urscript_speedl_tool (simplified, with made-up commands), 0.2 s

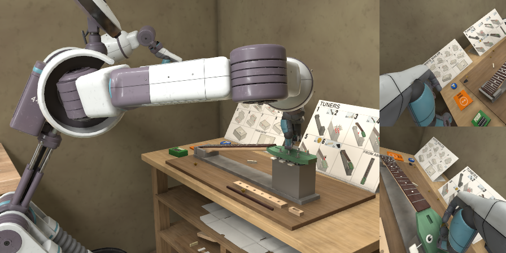R 340 399 1316, 0 100 -2, 45 2 89, 4, tips 24 41 133, 27 76 136, 9 54 89. L -82 215 1880, 1 100 0, -94 1 -35, 42, tips 22 -16 147, 21 -101 148, 9 -55 93. Base. Camera 566, -1 23 97, 100 4 0

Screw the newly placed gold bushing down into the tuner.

right: speedl(in_tool([0.003, 0.003, -0.005, 0.02, -0.01, -1.13]), a=5)
right: rq_move(253)
right: set_thumb([0.000, 0.000, 0.000])
right: set_index([0.000, -0.022, -0.005])
right: set_middle([0.000, -0.002, 0.010])
left: speedl(in_tool([0.000, 0.000, 0.000, 0.00, 0.00, 0.00]), a=5)
left: rq_move(166)
left: set_thumb([0.000, 0.000, 0.000])
left: set_index([0.000, 0.000, 0.000])
left: set_middle([0.000, 0.000, 0.000])
set_base([0.000, 0.000, 0.00])
